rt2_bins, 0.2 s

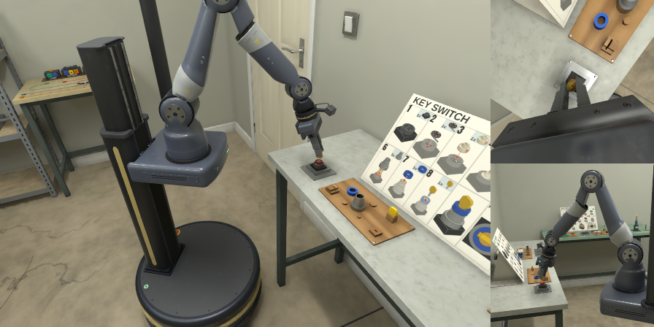R 513 42 884, 35 -6 -94, -15 -99 1, 17. Base. Camera 492 -856 1417, -21 81 -55, 97 22 -6

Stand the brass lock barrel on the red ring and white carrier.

0 128 127 127 128 128 128 234 128 128 128
